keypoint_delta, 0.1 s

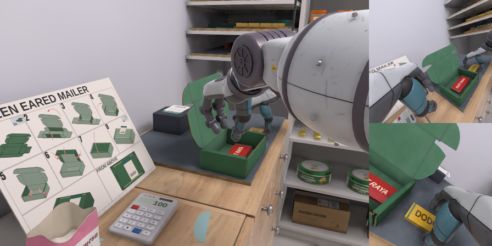R 256 389 1079, -1 100 2, -90 -2 44, 75, tips 21 10 153, 30 106 155, 6 106 154. L 100 228 657, 13 93 34, 60 20 -77, 26, tips 21 -35 153, 30 -81 154, 6 -81 154. Base. Camera 422, 0 31 95, 100 -1 0

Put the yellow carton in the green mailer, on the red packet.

R500501500496500502504500498t500503500i500497500m500497500 L500501500t500499500m500500500
